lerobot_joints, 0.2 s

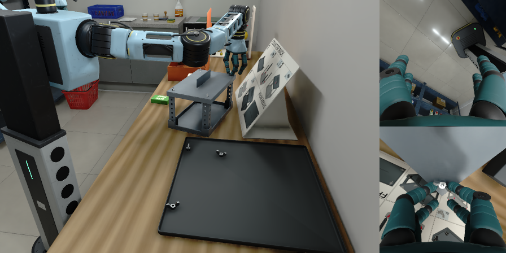R joints 74 68 -58 70 -102 104 127, 494 -510 1031, 0 0 -100, 61 79 0, 17, tips 19 -16 131, 19 17 131, -19 16 131, -19 -16 131. L joints 153 74 -116 128 -55 107 -64, 312 269 1173, 0 0 -100, -48 -88 0, 112, tips 19 66 131, 19 -66 131, -19 -66 131, -19 66 131. Torso joints 714. Base. Camera -597 -903 1404, 76 42 -49, 49 -87 0
{"right_j1.pos": 74.4, "right_j2.pos": 67.5, "right_j3.pos": -58.0, "right_j4.pos": 70.3, "right_j5.pos": -101.6, "right_j6.pos": 104.3, "right_j7.pos": 127.3, "right_grip.pos": 15, "right_thumb_x.pos": 18.5, "right_thumb_y.pos": -16.5, "right_thumb_z.pos": 131.0, "right_index_x.pos": 18.6, "right_index_y.pos": 16.5, "right_index_z.pos": 131.2, "right_middle_x.pos": -18.6, "right_middle_y.pos": 15.8, "right_middle_z.pos": 131.1, "right_ring_x.pos": -18.6, "right_ring_y.pos": -15.7, "right_ring_z.pos": 130.8, "left_j1.pos": 152.9, "left_j2.pos": 73.6, "left_j3.pos": -115.8, "left_j4.pos": 127.5, "left_j5.pos": -55.2, "left_j6.pos": 107.4, "left_j7.pos": -63.5, "left_grip.pos": 100, "left_thumb_x.pos": 18.6, "left_thumb_y.pos": 66.1, "left_thumb_z.pos": 131.0, "left_index_x.pos": 18.6, "left_index_y.pos": -66.1, "left_index_z.pos": 131.0, "left_middle_x.pos": -18.6, "left_middle_y.pos": -66.1, "left_middle_z.pos": 131.0, "left_ring_x.pos": -18.6, "left_ring_y.pos": 66.1, "left_ring_z.pos": 131.0, "t1.pos": 714.5, "forward.pos": 0.0, "left.pos": 0.0, "turn_left.pos": 0.0}

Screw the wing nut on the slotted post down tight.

{"right_j1.pos": 72.8, "right_j2.pos": 69.2, "right_j3.pos": -56.4, "right_j4.pos": 71.6, "right_j5.pos": -101.3, "right_j6.pos": 104.4, "right_j7.pos": 155.6, "right_grip.pos": 2, "right_thumb_x.pos": 18.8, "right_thumb_y.pos": -15.0, "right_thumb_z.pos": 130.7, "right_index_x.pos": 18.6, "right_index_y.pos": 15.3, "right_index_z.pos": 130.9, "right_middle_x.pos": -18.6, "right_middle_y.pos": 15.0, "right_middle_z.pos": 131.1, "right_ring_x.pos": -18.6, "right_ring_y.pos": -15.8, "right_ring_z.pos": 130.8, "left_j1.pos": 153.0, "left_j2.pos": 73.7, "left_j3.pos": -115.8, "left_j4.pos": 127.6, "left_j5.pos": -55.2, "left_j6.pos": 107.4, "left_j7.pos": -63.5, "left_grip.pos": 100, "left_thumb_x.pos": 18.6, "left_thumb_y.pos": 66.1, "left_thumb_z.pos": 131.0, "left_index_x.pos": 18.6, "left_index_y.pos": -66.1, "left_index_z.pos": 131.0, "left_middle_x.pos": -18.6, "left_middle_y.pos": -66.1, "left_middle_z.pos": 131.0, "left_ring_x.pos": -18.6, "left_ring_y.pos": 66.1, "left_ring_z.pos": 131.0, "t1.pos": 714.5, "forward.pos": 0.0, "left.pos": -0.1, "turn_left.pos": 0.0}
